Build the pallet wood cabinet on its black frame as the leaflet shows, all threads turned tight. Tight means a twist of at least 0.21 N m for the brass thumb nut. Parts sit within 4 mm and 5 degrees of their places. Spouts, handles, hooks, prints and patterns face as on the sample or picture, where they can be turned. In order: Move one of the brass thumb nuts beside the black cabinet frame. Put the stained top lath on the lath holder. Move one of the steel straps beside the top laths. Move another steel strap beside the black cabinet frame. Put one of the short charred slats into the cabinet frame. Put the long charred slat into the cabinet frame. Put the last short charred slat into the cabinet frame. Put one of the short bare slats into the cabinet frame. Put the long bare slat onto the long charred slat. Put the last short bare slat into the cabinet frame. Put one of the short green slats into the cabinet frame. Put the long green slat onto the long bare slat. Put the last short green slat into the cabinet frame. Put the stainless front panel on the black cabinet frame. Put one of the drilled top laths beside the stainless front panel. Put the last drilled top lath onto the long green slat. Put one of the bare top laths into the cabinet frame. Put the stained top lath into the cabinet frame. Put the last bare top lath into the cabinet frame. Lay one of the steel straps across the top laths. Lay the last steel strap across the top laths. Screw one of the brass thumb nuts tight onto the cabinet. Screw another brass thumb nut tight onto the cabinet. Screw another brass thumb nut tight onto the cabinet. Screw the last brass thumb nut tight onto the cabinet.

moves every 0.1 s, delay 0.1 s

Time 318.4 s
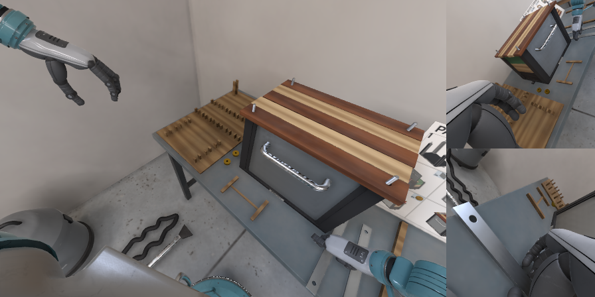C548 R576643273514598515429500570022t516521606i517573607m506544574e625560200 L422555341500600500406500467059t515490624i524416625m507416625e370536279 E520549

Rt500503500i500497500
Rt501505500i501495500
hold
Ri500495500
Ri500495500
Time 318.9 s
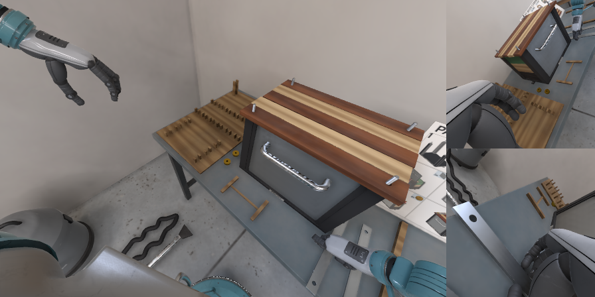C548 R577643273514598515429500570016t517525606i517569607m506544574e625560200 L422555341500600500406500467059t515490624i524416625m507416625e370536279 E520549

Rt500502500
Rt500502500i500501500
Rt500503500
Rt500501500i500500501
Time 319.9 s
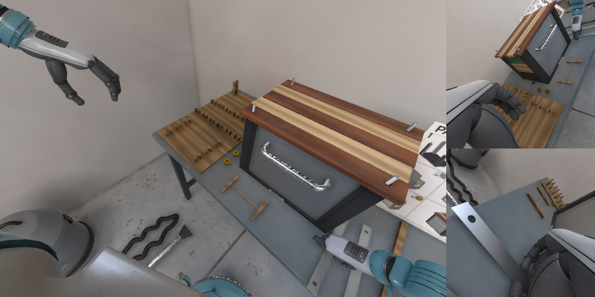C548 R577643274514598515429500570010t518529606i518565607m506544570e625560200 L422555341500600500406500467059t515490624i524416625m507416625e370536279 E520549

Rm500500497
Rt500506498i501493498
Ri501493497m500500498
Rt500507497i501492497
R500499500
R500493500t501508496i502491496m500501498
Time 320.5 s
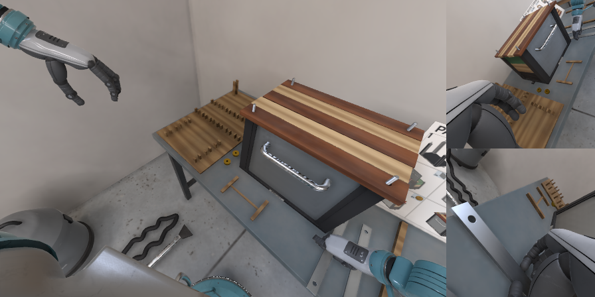C548 R577643273514598515429500570010t517529606i518565608m506544566e625560200 L422555341500600500406500467059t515490624i524416625m507416625e370536279 E520549

R501485500
R504477500t501509496i502490495m500501498
R507470498500499500500t500506498i501493497
R514461495500497500500t500507497i501492496m500500499
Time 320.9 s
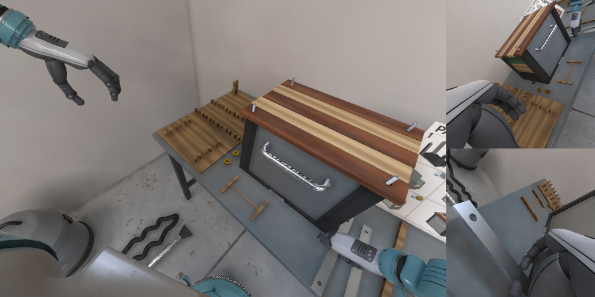C548 R578635273514598514429500570011t518529607i518564608m506545564e626557198 L422555341500600500406500467059t515490624i524416625m507416625e370536279 E520549

R521455492500496500500t500508496i501491496m500500499
R525453491500496500500t500510495i501491495
R526453491500496500500i502490495
R525452492500496500500
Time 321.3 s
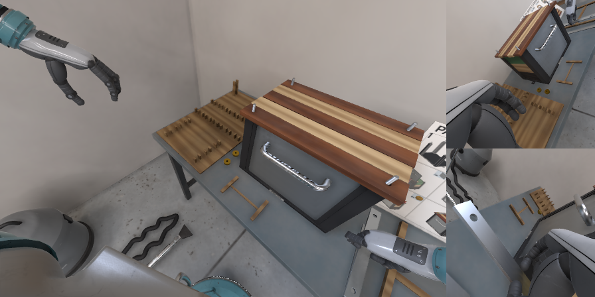C548 R587616270514598515425500566011t518529607i518564608m506545563e626544188 L422555341500600500405500467059t515490624i524416625m507416625e370536279 E520549

R523451493500496500500
R520449494500497500500
R516448496500498500500
R509448500
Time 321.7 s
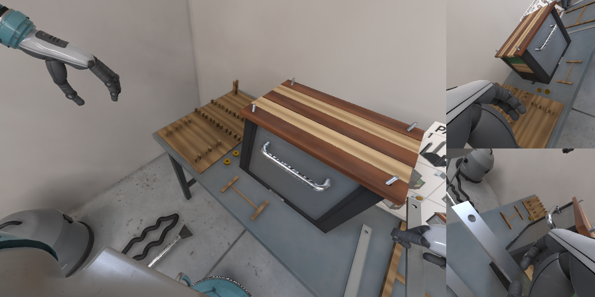C548 R596595266513598517422500562011t518529607i518564608m506545563e622535178 L422555341500600500406500467059t515490624i524416625m507416625e370536279 E520549

R501448504
R492450510
R485453516500502500500
R480458524500503500500
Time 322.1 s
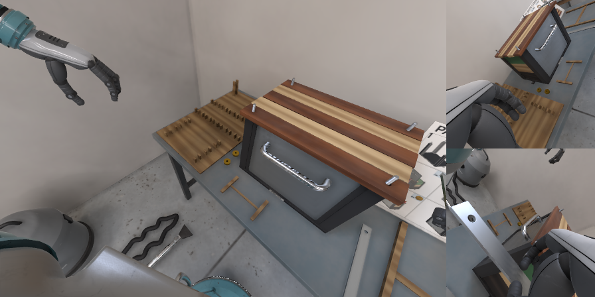C548 R595573269513598516422500562011t518529607i518564608m506545563e622534178 L422555341500600500406500467059t515490624i524416625m507416625e370536279 E520549

R477463530
R476473536e510510564
R476482541500501500500e505505563
R474489544
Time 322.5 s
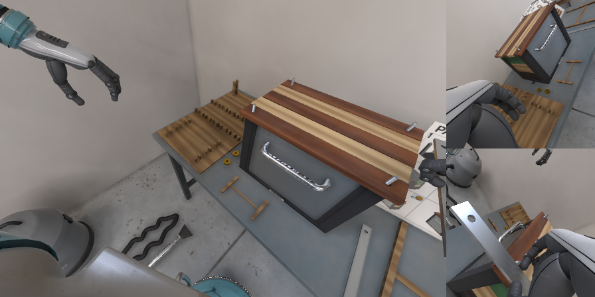C548 R585559283513598516423500564011t518529607i518564608m506545563e628539200 L422555342500600500406500467059t515490624i524416625m507416625e370536279 E520549

R473494546500501500500
R473497548
R473498548501501500500
R473499547501502500500
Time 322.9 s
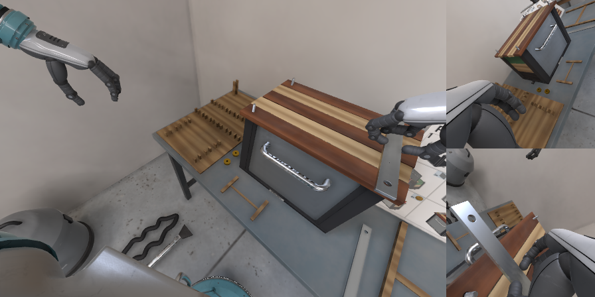C548 R574557303514598515424501565011t518529607i518564608m506545563e626540227 L422555341500600500406500467059t515490624i524416625m507416625e370536279 E520549

R474499547
R474500547501501500500
R474501548501501500500e473494540
R474502548501501500500
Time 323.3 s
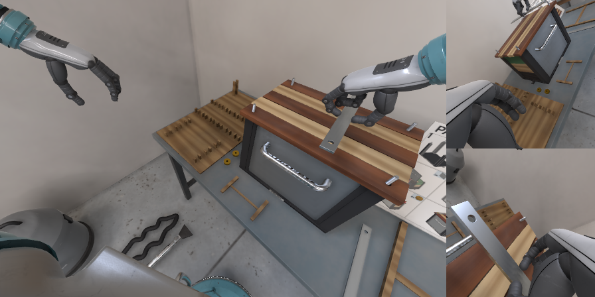C548 R563557324514598514426501567011t518529607i518564608m506545563e616539249 L422555341500600500406500467059t515490624i524416625m507416625e370536279 E520549

R474502548501502500500
R474502548
R474502548502501500500
R474503548502501500500
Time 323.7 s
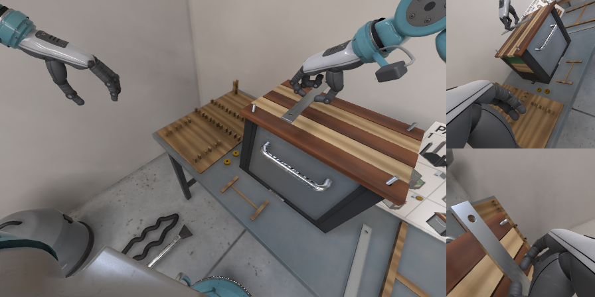C548 R552558345514598514427501569011t518529607i518564608m506545563e601536265 L422555341500600500406500467059t515490624i524416625m507416625e370536279 E520549

R475504547501502500500
R479505541
R483506533
R490508521
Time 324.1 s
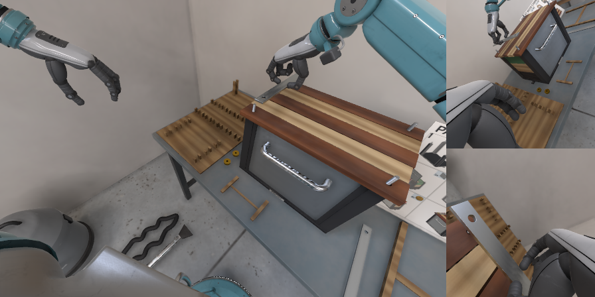C548 R542560363514598513429501570011t518529607i518564608m506545563e581533277 L422555341500600500406500467059t515490624i524416625m507416625e370536279 E520549

R496508511502501499500
R501506505
R501503501501500500500
hold
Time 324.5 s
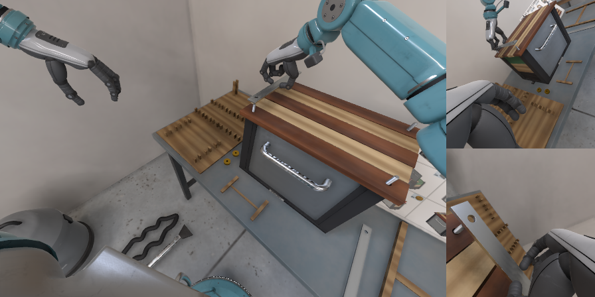C548 R540563368515598514429501571011t518529607i518564608m506545563e573533280 L422555341500600500405500467059t515490624i524416625m507416625e370536279 E520549

R500499500
hold
hold
hold
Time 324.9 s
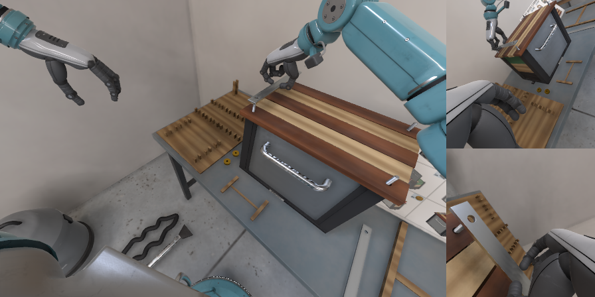C548 R540563368515598515429500571011t518529607i518564608m506545563e573533280 L422555341500600500406500467059t515490624i524416625m507416625e370536279 E520549

R500502500500501499500
R499504500500501498500
R499505499501501498500
R499505499501501498500
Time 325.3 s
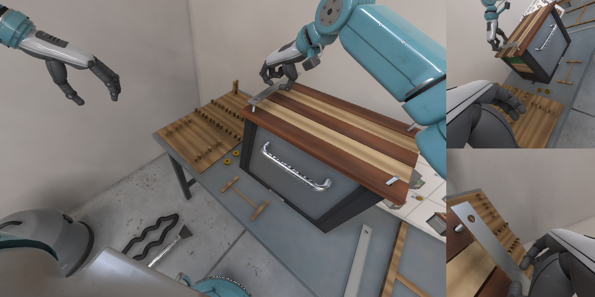C548 R540564368517597515430501571011t518529607i518564608m506545563e573534280 L422555341500600500406500467059t515490624i524416625m507416625e370536279 E520549

R500506500500501499500
R500505500
R500505500
R500504500
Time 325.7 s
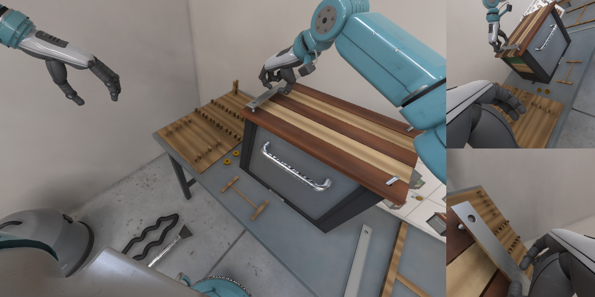C548 R540567368518597515431502572011t518529607i518564608m506545563e574535280 L422555341500600500406500467059t515490624i524416625m507416625e370536279 E520549

hold
R500500499
R500500499
hold
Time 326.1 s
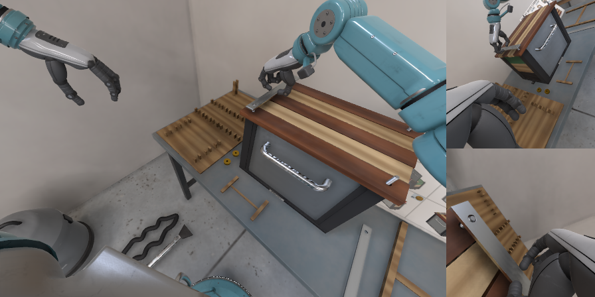C548 R540568367518597515431502572011t518529607i518564608m506545563e574536280 L422555341500600500406500467059t515490624i524416625m507416625e370536279 E520549

R500500500
R500504500
R500508500
R500509500
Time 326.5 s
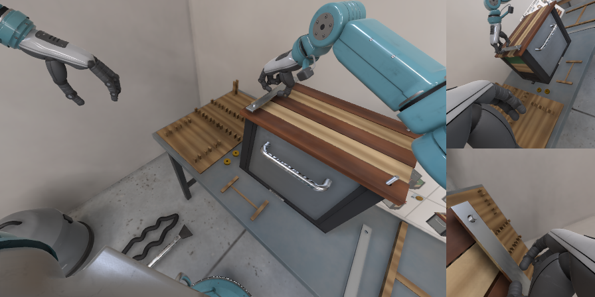C548 R540569367518597515431502572011t518529607i518564608m506545563e574537280 L422555341500600500406500467059t515490624i524416625m507416625e370536279 E520549

R500507500
hold
hold
hold
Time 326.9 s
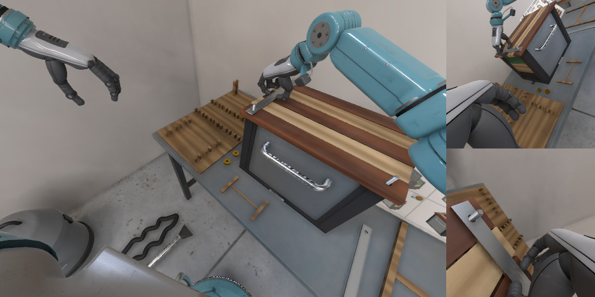C548 R540572368518597515431502572011t518529607i518564608m506545563e575539280 L422555341500600500406500467059t515490624i524416625m507416625e370536279 E520549

R500500500t500505498i500495498
R500499500t500501500i500499500
Rt500499500i500501500
R500498500t500498500i500502500
Rt500497500i500503500
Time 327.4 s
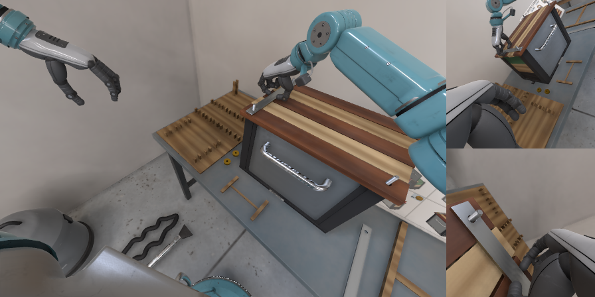C548 R540572368518597515431502572011t518528607i518564608m506545563e575538280 L422555341500600500406500467059t515490624i524416625m507416625e370536279 E520549

Rt499495500i499506500m500499505
Rm500498507
Rm500498507
R500499500t500498500m500500506e501496500
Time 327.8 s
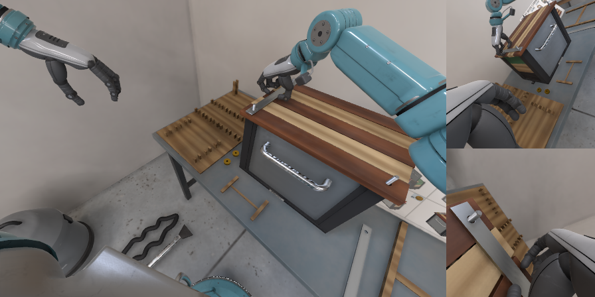C548 R540571368518597515431502572018t517524607i517570608m506544567e575538280 L422555341500600500406500467059t515490624i524416625m507416625e370536279 E520549

R500493500i500502499
R502487498m500501503
R506487491
R513490482
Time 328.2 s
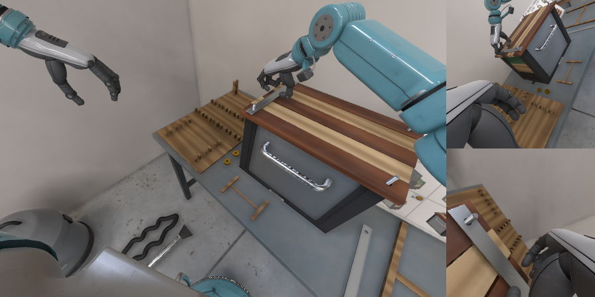C548 R540568367518597515431502572021t517522607i517572607m506544573e575536280 L422555341500600500406500467059t515490624i524416625m507416625e370536279 E520549

R521492470499499501500
R528494460
R532495454499499501500e551505470
R532496453e548504466
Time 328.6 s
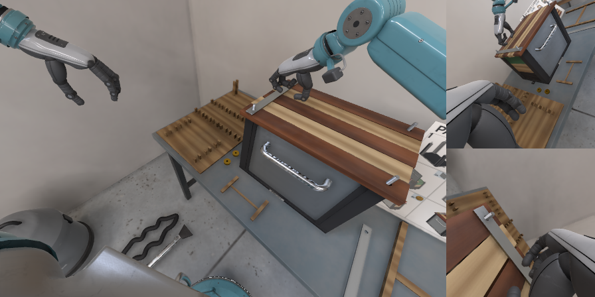C548 R548565355518597515430502572021t517522607i517573607m506544574e591538273 L422555341500600500405500467059t515490624i524416625m507416625e370536279 E520549

R532497453499499501500
R532498454498498501500
R533497454
R533498453
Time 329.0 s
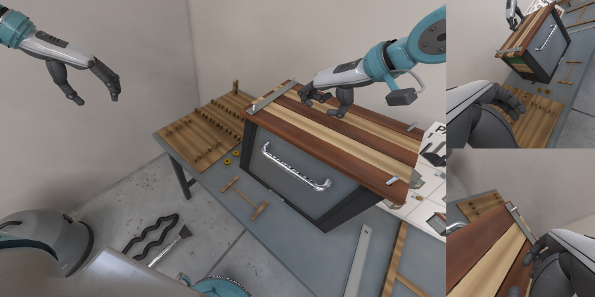C548 R562563335516598515429501570021t517522607i517573607m506544574e610540257 L422555341500600500405500467059t515490624i524416625m507416625e370536279 E520549

R533498453498499501500
R533499453
R532499454498499501500e522499450
R532500453498498501500e519497445
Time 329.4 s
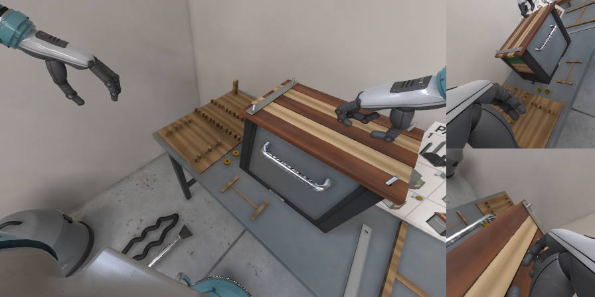C548 R575562314516598514428501570021t517522607i517573607m506544574e622542237 L422555341500600500405500467059t515490624i524416625m507416625e370536279 E520549

R532501453
R532503454498499502500
R530506455
R528511456497499502500
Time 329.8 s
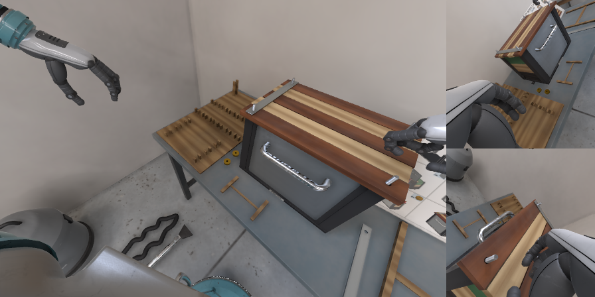C548 R589563294514598513427501568021t517522607i517573607m506544574e628541213 L422555341500600500405500467059t515490624i524416625m507416625e370536279 E520549

R524520459496499503500
R520529463496499504500
R514540469496499504500
R507547474496499504500
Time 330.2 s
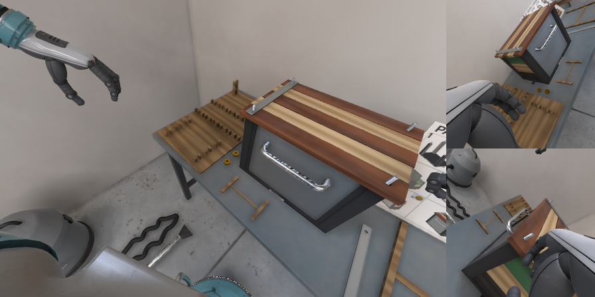C548 R599571276509599509426501567021t517522607i517573607m506544574e626538190 L422555341500600500405500467059t515490624i524416625m507416625e370536279 E520549

R500551480496499504500
R495553486497499503500
R491554491497499502500
R489555494498499502500
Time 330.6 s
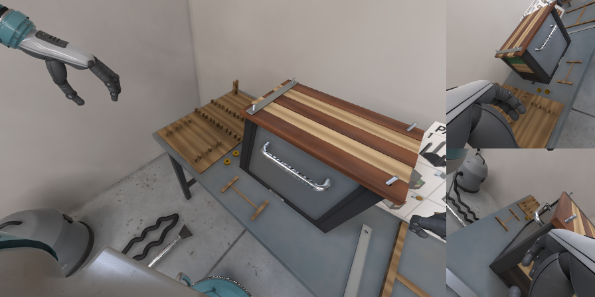C548 R599593267503600504425500566021t517522607i517573607m506544574e624536181 L422555341500600500406500467059t515490624i524416625m507416625e370536279 E520549

R488555496498500502500
R488554497
R490553498499500501500
R494550498
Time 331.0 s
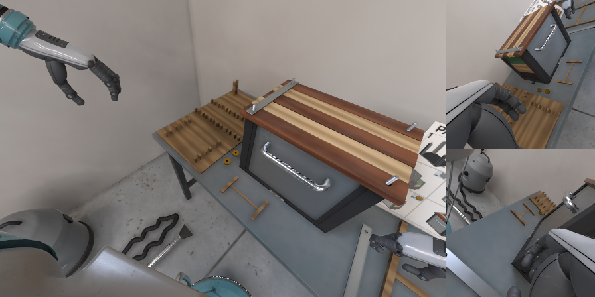C548 R594617265501600501424500566021t517522607i517573607m506544574e625541186 L422555341500600500406500467059t515490624i524416625m507416625e370536279 E520549

R497540499
R499527499
R500514500
R500505500
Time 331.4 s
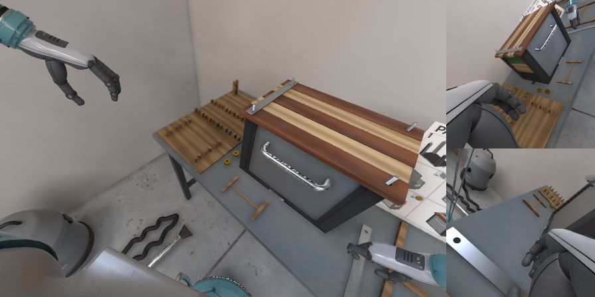C548 R592634264500600500424500565021t517522607i517573607m506544574e626549191 L422555341500600500406500467059t515490624i524416625m507416625e370536279 E520549

hold
hold
R500505500
R500510500
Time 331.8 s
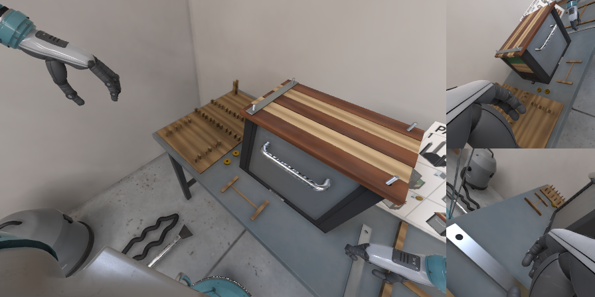C548 R592636264500600500424500565021t517522607i517573607m506544574e626550192 L422555341500600500405500467059t515490624i524416625m507416625e370536279 E520549

R500512500
R500511501e501502506
R501510501e501502506
R500507501
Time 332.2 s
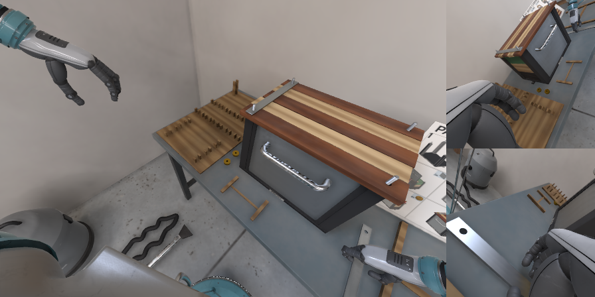C548 R592640264500600500424500566021t517522607i517573607m506544574e626552194 L422555341500600500406500467059t515490624i524416625m507416625e370536279 E520549

R500505499
hold
R500500500
hold
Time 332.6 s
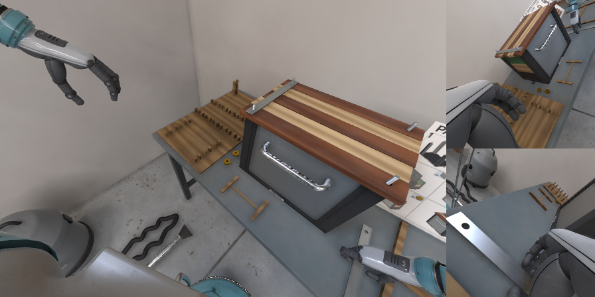C548 R592642264500600500424500566021t517522607i517573607m506544574e626552195 L422555341500600500406500467059t515490624i524416625m507416625e370536279 E520549

Rt500503499i500498500
Rt500506499i500496500
Rt500505500i500496501
Ri500496500
Rt500501500i500495500
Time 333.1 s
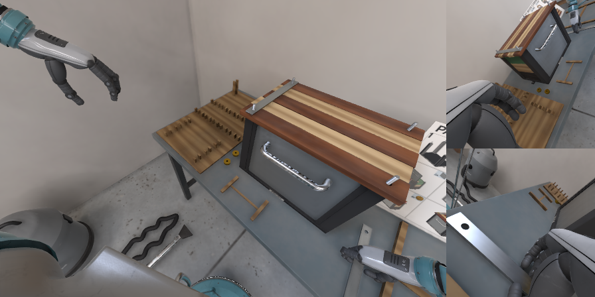C548 R592642264500600500424500566015t517527606i517569608m506544574e626552195 L422555341500600500406500467059t515490624i524416625m507416625e370536279 E520549

Rt500501500i500495500
Rt500502500i500495500
Rt500503500i500501500
Rt500499500i500499500
Rt501502498i501496498m500500499
R500501500m500500497
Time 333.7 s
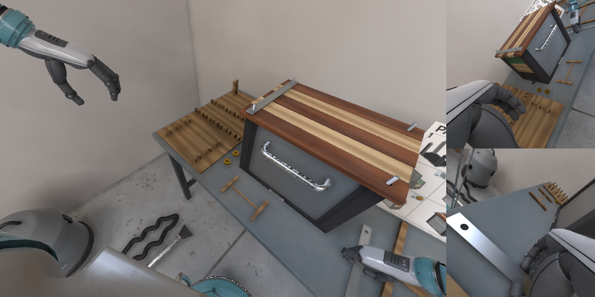C548 R592642264500600500424500566011t517528606i518564608m506544574e626552195 L422555341500600500406500467059t515490624i524416625m507416625e370536279 E520549

Ri501495499
Rt500504499i501495499m500500497
Ri501494498m500500497
R500502500t500505498m500500497
Ri501493497
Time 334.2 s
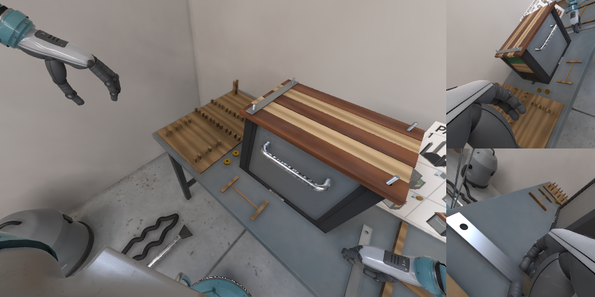C548 R592642264500600500424500566010t518528607i518564608m506544570e626552195 L422555341500600500406500467059t515490624i524416625m507416625e370536279 E520549

hold
Rt500506497i501492496m500500498
hold
R500499500t500508497i501491496m500501498
R500493500
R501485500i502490495m500500498
R503472501t500511495i502489495m500500498
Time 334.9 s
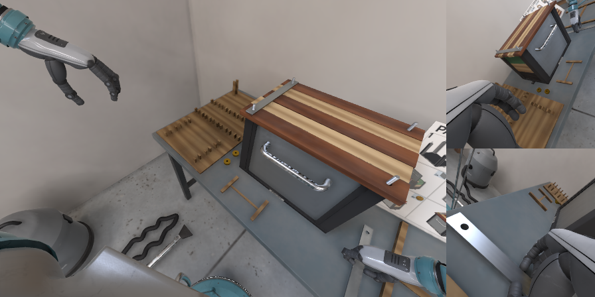C548 R592641264500600500424500565011t518529607i518564608m506545566e626552194 L422555341500600500406500467059t515490624i524416625m507416625e370536279 E520549

R505461503
R509453505
R512449506
R513448507
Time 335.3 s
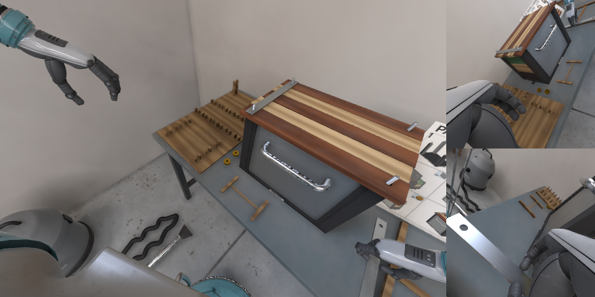C548 R595626265500600500424500566011t517529607i518564608m506545564e626545189 L422555341500600500406500467059t515490624i524416625m507416625e370536279 E520549

R513448508
R514448509
R513448510
R512448511499501500500
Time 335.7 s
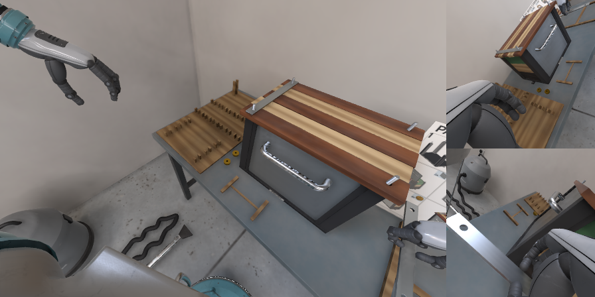C548 R600603268500600501424500565011t517529607i518564608m506545564e625540186 L422555341500600500406500467059t515490624i524416625m507416625e370536279 E520549

R510448513
R508449517500502500500
R504451521
R499454526500502500500
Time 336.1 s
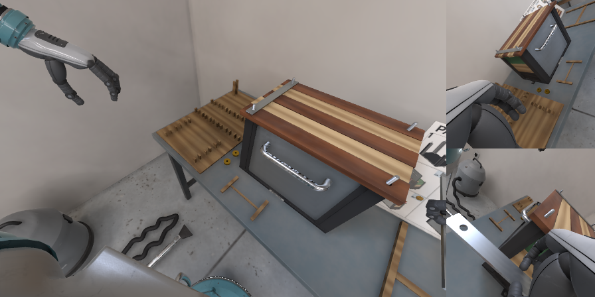C548 R605581274500600500425500567011t517529607i518564608m506545564e626539190 L422555341500600500406500467059t515490624i524416625m507416625e370536279 E520549

R494456531e505500540
R491460536500501500500
R488465539500501500500
R487476539500502500500
